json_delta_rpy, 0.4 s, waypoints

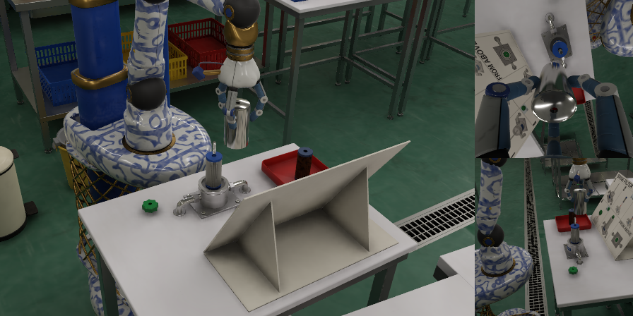R 463 -49 253, 1 0 -100, -44 90 0, 50, tips 0 -33 145, 29 16 145, -29 17 146. Camera 1206 -857 887, -56 61 -56, 72 69 4

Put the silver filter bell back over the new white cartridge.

{"arm": {"position": {"x": -37.4, "y": -31.3, "z": 9.5}, "rotation": {"roll": 0.1, "pitch": 0.5, "yaw": -3.0}, "grip": 0.25, "thumb": {"thumb_x": 0.0, "thumb_y": 27.0, "thumb_z": -11.0}, "index": {"index_x": -35.3, "index_y": -19.5, "index_z": -20.8}, "middle": {"middle_x": 35.8, "middle_y": -19.2, "middle_z": -21.0}}}
